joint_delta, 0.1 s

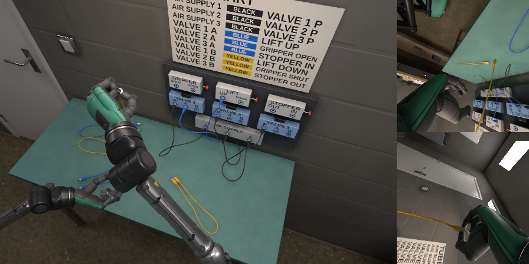R joints 144 12 -70 64 79 -45 -38, 563 98 671, 98 11 -17, -6 96 29, 2, tips 19 34 106, 19 57 107, 7 45 63, -10 43 57, -22 42 51. L joints 85 91 -56 131 113 -41 -151, 505 189 269, 89 -45 3, 24 53 81, 29, tips 15 -25 124, 24 -69 125, 6 -69 125, -10 -40 66, -22 -39 60. Torso joints 180. Base. Camera 206 -211 1104, 56 20 -80, 33 -94 -1

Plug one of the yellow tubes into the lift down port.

R500500500500500500500498t500504498i501496498m500500500r500500500l500500499 L500500500500500500500501t500500500i499499500m500500499r500500499l500500499
